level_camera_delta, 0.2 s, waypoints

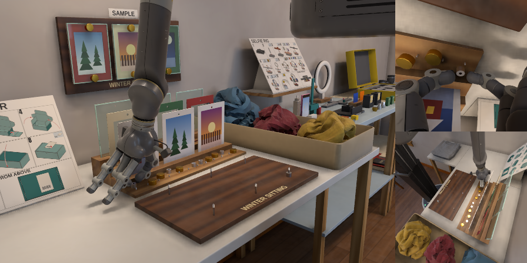R -196 376 888, -24 96 13, -56 -3 -82, 19, tips 0 -23 158, 30 122 159, 0 20 160, -30 123 159. Camera 401, -1 25 97, 100 3 0

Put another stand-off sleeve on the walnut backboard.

R501503500500500500499t500501500i500503497m500500500r500502498
